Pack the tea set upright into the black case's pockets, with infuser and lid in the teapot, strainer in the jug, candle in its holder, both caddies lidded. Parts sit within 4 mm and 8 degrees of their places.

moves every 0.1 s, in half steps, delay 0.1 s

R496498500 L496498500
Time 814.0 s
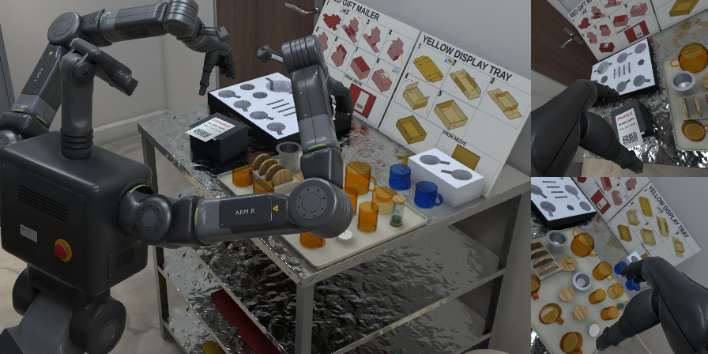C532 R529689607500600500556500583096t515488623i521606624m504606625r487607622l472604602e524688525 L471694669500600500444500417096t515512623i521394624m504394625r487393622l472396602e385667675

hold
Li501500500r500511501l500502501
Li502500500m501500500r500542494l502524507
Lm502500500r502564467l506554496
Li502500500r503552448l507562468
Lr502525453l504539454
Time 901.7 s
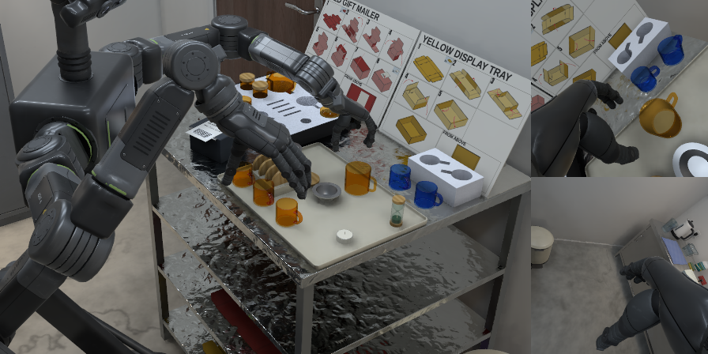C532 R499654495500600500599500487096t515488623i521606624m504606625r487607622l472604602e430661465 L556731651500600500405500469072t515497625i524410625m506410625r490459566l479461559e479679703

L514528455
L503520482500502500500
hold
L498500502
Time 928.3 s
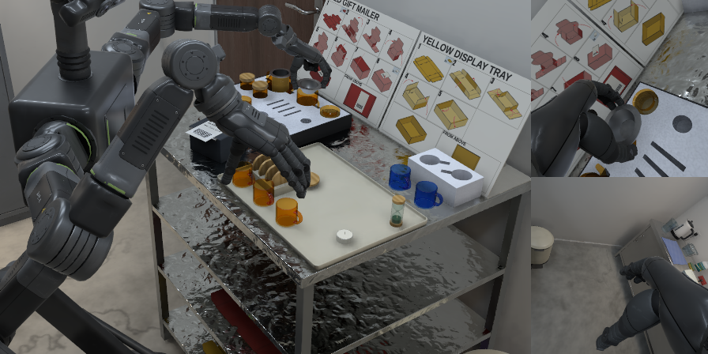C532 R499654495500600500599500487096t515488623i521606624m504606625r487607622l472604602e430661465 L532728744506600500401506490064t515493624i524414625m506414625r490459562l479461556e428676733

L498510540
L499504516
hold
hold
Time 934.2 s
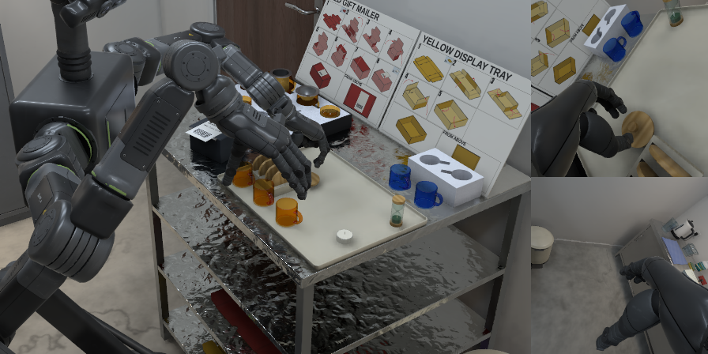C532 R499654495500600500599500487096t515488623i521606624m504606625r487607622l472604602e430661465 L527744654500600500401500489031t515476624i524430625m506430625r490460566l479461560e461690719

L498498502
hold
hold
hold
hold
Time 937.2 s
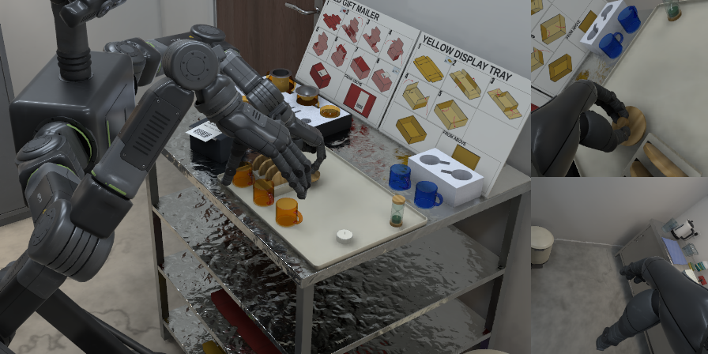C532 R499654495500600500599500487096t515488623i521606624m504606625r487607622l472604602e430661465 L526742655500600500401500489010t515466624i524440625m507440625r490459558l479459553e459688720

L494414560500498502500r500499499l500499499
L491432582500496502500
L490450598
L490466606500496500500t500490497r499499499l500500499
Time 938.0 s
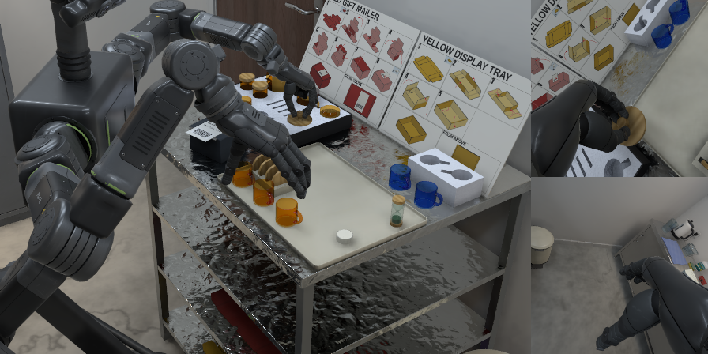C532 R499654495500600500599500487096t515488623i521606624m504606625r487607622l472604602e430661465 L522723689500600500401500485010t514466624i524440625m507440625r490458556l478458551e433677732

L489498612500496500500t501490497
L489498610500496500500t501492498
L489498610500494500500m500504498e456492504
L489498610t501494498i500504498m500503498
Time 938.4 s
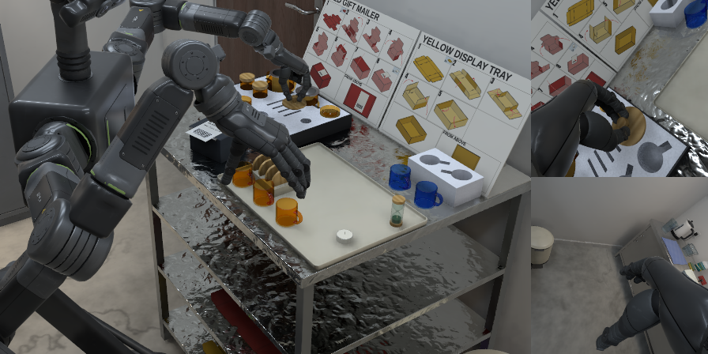C532 R499654495500600500599500487096t515488623i521606624m504606625r487607622l472604602e430661465 L519723712500600500402500482010t515465624i524440626m506440625r490457556l478458551e421672733

L489498610502496498500t500495499i500503499m500502499
L489500610502494500500r500500501l501500501
L490498608500494500500t500494498i499503499
L490498606500496500500t501493498
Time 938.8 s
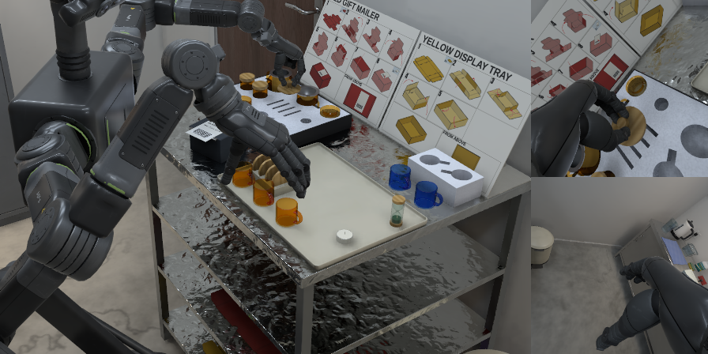C532 R499654495500600500599500487096t515488623i521606624m504606625r487607622l472604602e430661465 L517723736500600500402500478011t514466624i524440625m506440625r490457556l478458551e415671733

L490500608502496500500t501494498
L490500606502496500500
L490502602502496500500t501494498i499504499m500503499
L490506596500496500500t501493498
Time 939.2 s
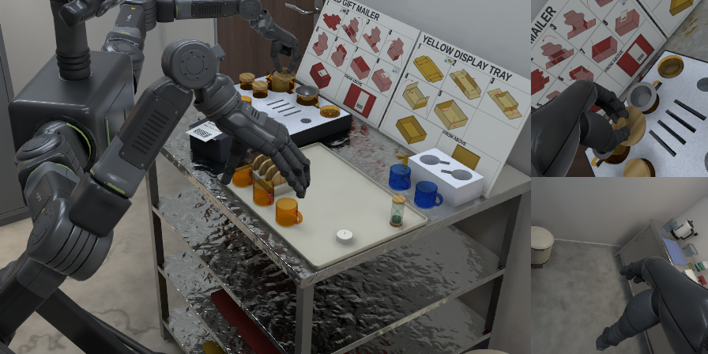C532 R499654495500600500599500487096t515488623i521606624m504606625r487607622l472604602e430661465 L514723759500600500403500475011t514466624i524440625m506440625r490457557l478458552e416671733

L493510576500496500500t501492498i499505499m500504499r500500499
L494512554m500504498
L497506524l500500499
L500500506
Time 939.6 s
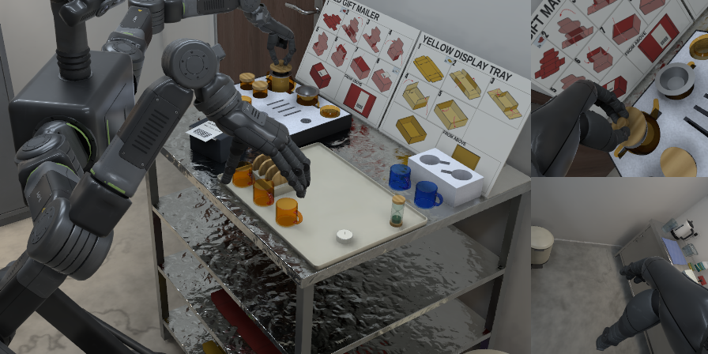C532 R499654495500600499599500487096t515488623i521606624m504606625r487607622l472604602e430661465 L512725776500600499404500473010t514466624i524440626m506440625r490457557l478458552e421673733

Lt501493498i499504499m500503499
Lt500494498m500502499l500500501
Li500503499r500500501
Lt500495499
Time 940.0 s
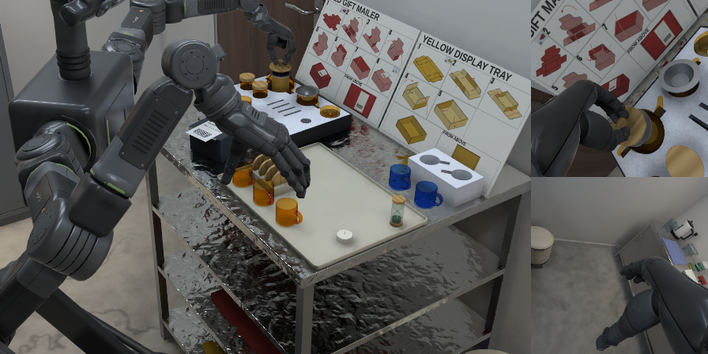C532 R499654495500600500599500487096t515488623i521606624m504606625r487607622l472604602e430661465 L512726777500600500404500473011t514466624i523440626m506440625r490457556l478458551e421673733

L502498496r500501501l501501501
Lt501494498
Li499503499
L500496496t501494498
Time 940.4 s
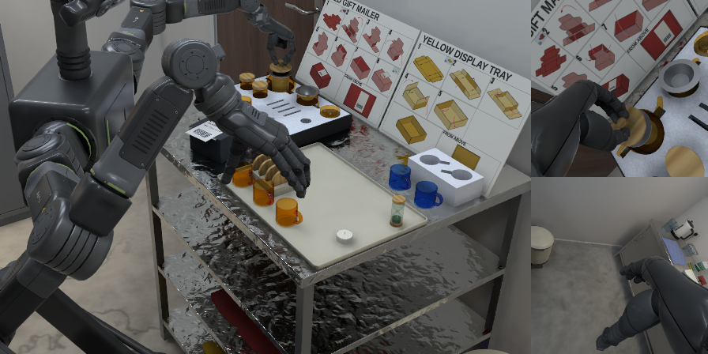C532 R499654495500600499599500487096t515488623i521606624m504606625r487607622l472604602e430661465 L512726777500600500404500473011t514466624i524441625m506440625r490458558l478459552e422673733

hold
Lt501491498i499505498m500504499
L500502498r500499499l500499499
L498508496500500498500t501490497
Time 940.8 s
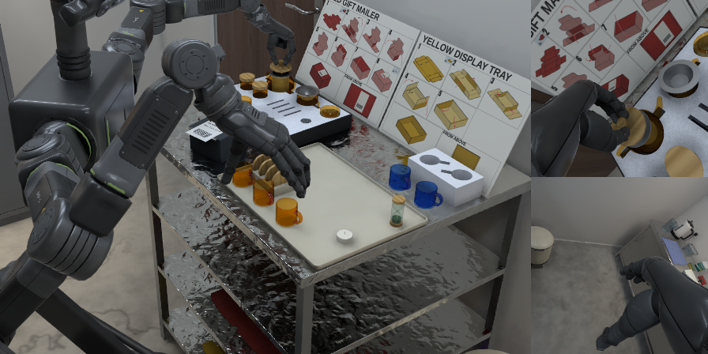C532 R499654495500600499599500487096t515488623i521606624m504606625r487607622l472604602e430661465 L512726777500600500404500473010t514466624i524441625m506440625r490458558l479459552e421673733

L498512496t501491497
L498514498t501492498r500500499
L500510498t501494499i499504499
L500504498
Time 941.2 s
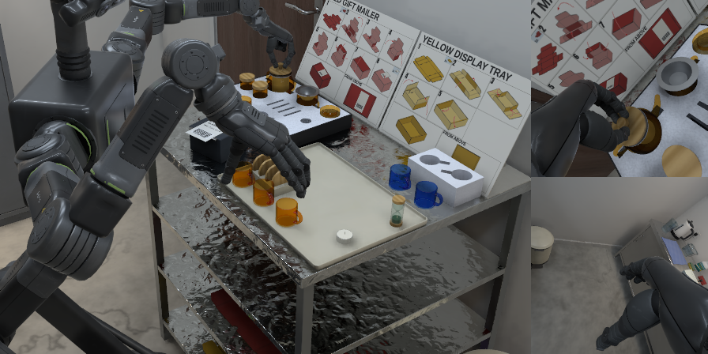C532 R499654495500600499599500487096t515488623i521606624m504606625r487607622l472604602e430661465 L512729776501600500404501473010t514465624i524441625m506440625r490457557l478458551e421673733

Lm500503499
Lt501495498i499503499m501502499r500500501
Lt501496498i499502499m501501499l501501501
Lt500498500i500501500m500501500l500500501
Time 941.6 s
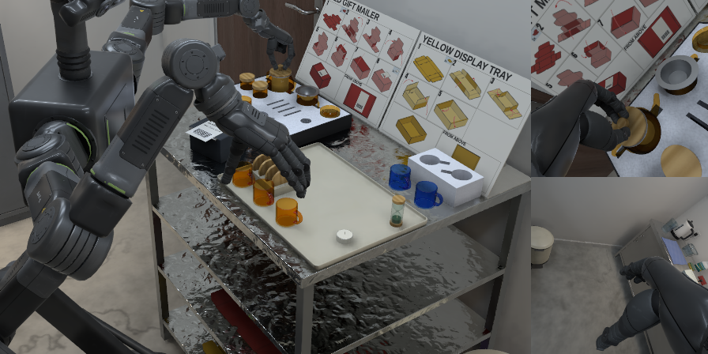C532 R499654495500600499599500487096t515488623i521606624m504606625r487607622l472604602e430661465 L512729776501600500404501473011t514466625i524441625m506440625r490457556l478458551e421673733

L500498498t500500501i501500500m499500500r500500499l500499500
L500500498t500501500i500499500m499499500l500499499
Lt500501500i500498500m500498500
Lt500502500i499498500m500498500
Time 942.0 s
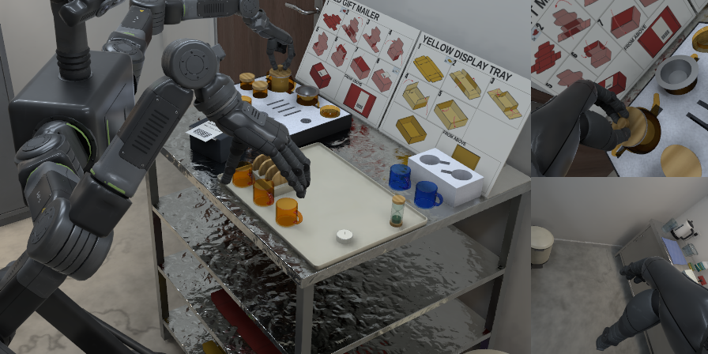C532 R499654495500600499599500487096t515488623i521606624m504606625r487607622l472604602e430661465 L512730776501600500404501473013t514468625i524439625m506439625r490457556l478458551e421673733

Lt500503500i500497500m500497500
L502494498t500508500i500492500m500492500r500500503l500500502
L502490498t501513500i500487500m500487500r500501504l501502505
L502482490t501514500i500487500m500487500r500503504l501503505
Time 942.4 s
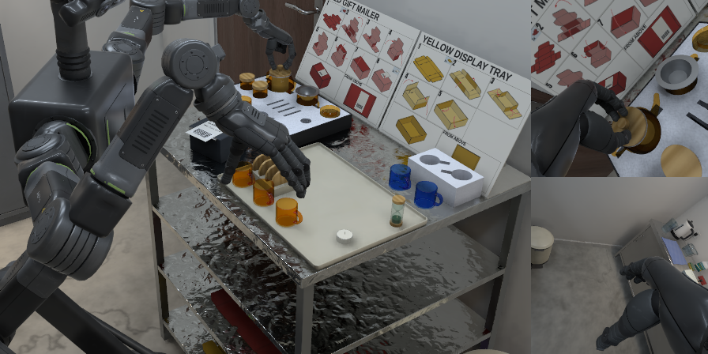C532 R499654495500600499599500487096t515488623i521606624m504606625r487607622l472604602e430661465 L512729776501600500404501473029t514475625i524431626m506431625r490458559l478458553e421673733

L503472478i500491500r500502505l501502505
L508470452r500500504l500500503
L513478418500502500500r500500504l500500503e474498501
L516488395
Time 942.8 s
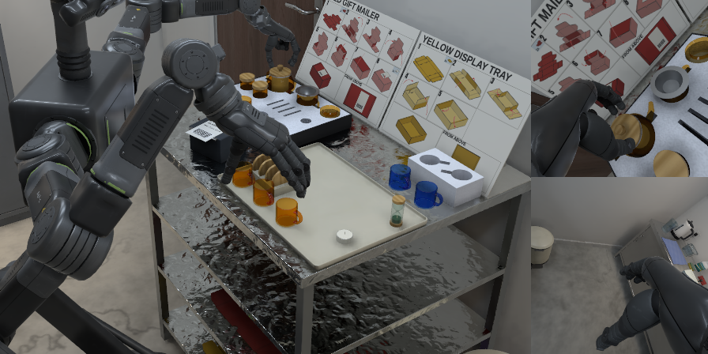C532 R499654495500600499599500487096t515488623i521606624m504606625r487607622l472604602e430661465 L513725770501600500404501473047t515484625i524423626m506423625r490459563l479460558e419672733

L519492389500504500500r500500502
L519496387
L519498387500504500500
L521498387t500499500
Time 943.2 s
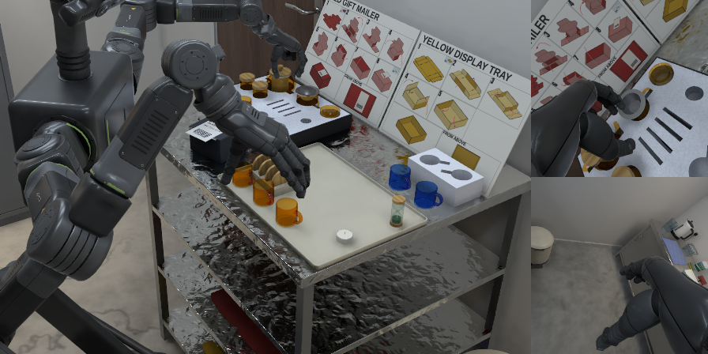C532 R499654495500600499599500487096t515488623i521606624m504606625r487607622l472604602e430661465 L518724743501600501403501476047t515485625i524422625m506423625r490459566l479461559e416671733

L519498389498502500500
L519498387498504500500
L519498387
L521500389500504502500
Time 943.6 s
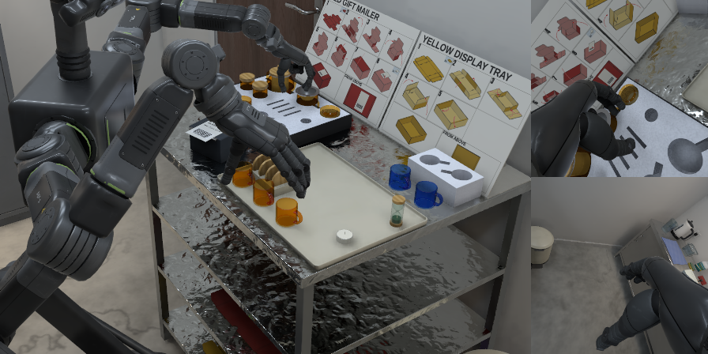C532 R499654495500600499599500487096t515488623i521606624m504606625r487607622l472604602e430661465 L522724720501600500403501477047t515484625i524422625m506423625r490459566l479461559e421673733

L519500389
L519500389500504500500
L519498389
L519498389
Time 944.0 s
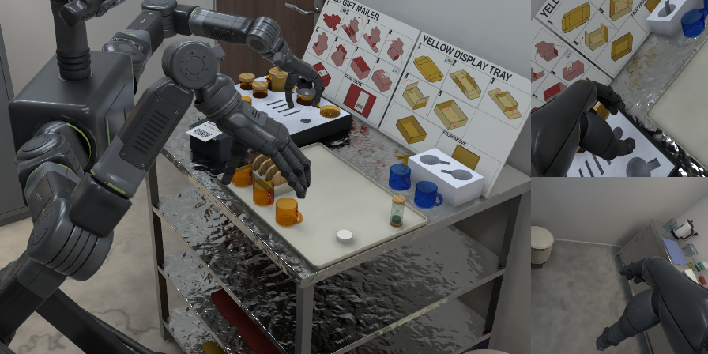C532 R499654495500600499599500487096t515488623i521606624m504606625r487607622l472604602e430661465 L526724696501600500402501480047t515484625i524422625m506423625r490459566l479461559e433677732

L519498389500504500500e579520475
L519500387e583516469
L519498389500504500500e586518462
L519498389e588520454
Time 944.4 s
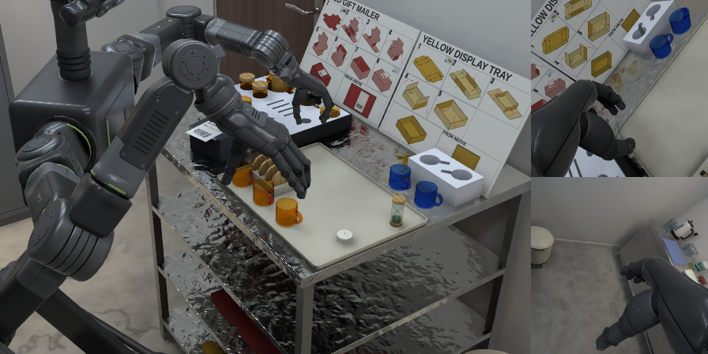C532 R499654495500600499599500487096t515488623i521606624m504606625r487607622l472604602e430661465 L530724676501600500402501482047t515484625i524422625m506423625r490459566l479461559e446680728

L517498391498504502500
L517500389
L519500391500502500500
L519498391500504500500
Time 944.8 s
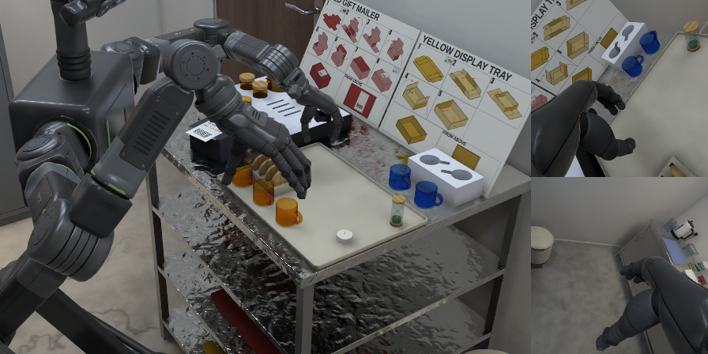C532 R499654495500600500599500487096t515488623i521606624m504606625r487607622l472604602e430661465 L535724650500600500401500484047t515484625i524422625m506423625r490459566l479461559e469685713

L517498389e575506419
L517498391500502500500e568502417
L517500391500504498500e562504410
L517504391500504498500e554506408
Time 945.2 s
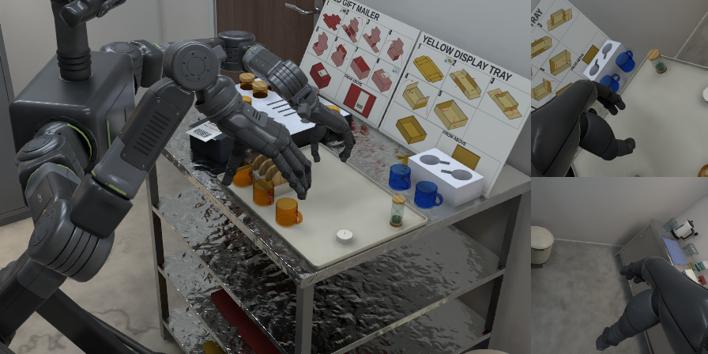C532 R499654495500600500599500487096t515488623i521606624m504606625r487607622l472604602e430661465 L539724629500600500401500486047t515484625i524422625m506423625r490459566l479461559e481686700

L514514395e546510406
L516524397500502500500e538514405
L514542403500504500500e528522411
L511560416e517530425
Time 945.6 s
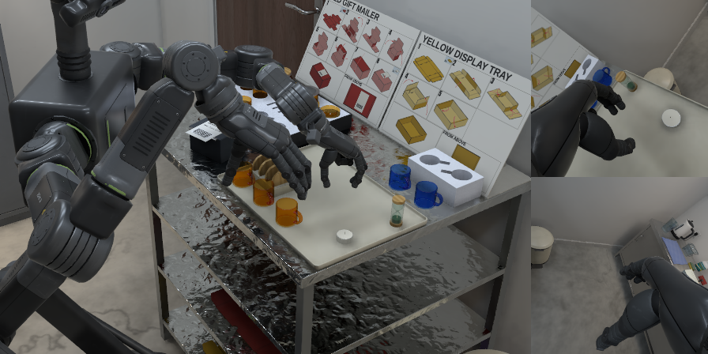C532 R499654494500600500599500487096t515488623i521606624m504606625r487607622l472604602e430661465 L543728606499600501401499488047t515484625i524422625m506423625r490459566l479461559e492688680

L509578436e506538440
L506582462e500540462
L501570482498502498500
L498544498
